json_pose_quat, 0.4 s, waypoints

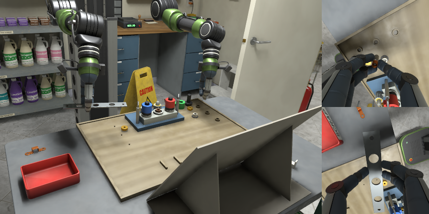R 613 -265 139, -7 -6 -100, -96 27 6, 22, tips 0 -20 145, 12 19 146, -12 18 146. L 634 196 103, -9 5 -99, 84 -53 -11, 0, tips 0 10 145, 12 -10 147, -12 -3 144. Base. Camera 1354 -480 523, -74 49 -45, 52 85 7
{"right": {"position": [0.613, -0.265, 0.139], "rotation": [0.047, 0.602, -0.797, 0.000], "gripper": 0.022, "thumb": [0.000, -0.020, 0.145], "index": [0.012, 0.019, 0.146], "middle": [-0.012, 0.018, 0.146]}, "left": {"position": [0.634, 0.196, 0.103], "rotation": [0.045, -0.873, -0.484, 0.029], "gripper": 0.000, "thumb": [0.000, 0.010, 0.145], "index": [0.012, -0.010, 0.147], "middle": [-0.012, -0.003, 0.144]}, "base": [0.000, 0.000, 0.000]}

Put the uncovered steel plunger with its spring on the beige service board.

{"right": {"gripper": 0.007, "thumb": [0.000, 0.002, 0.135], "index": [0.012, 0.002, 0.139], "middle": [-0.012, 0.000, 0.139]}, "left": {"position": [0.637, 0.218, 0.056], "rotation": [0.046, -0.873, -0.484, 0.026], "thumb": [0.000, 0.004, 0.142], "index": [0.012, 0.000, 0.143], "middle": [-0.012, -0.002, 0.144]}}
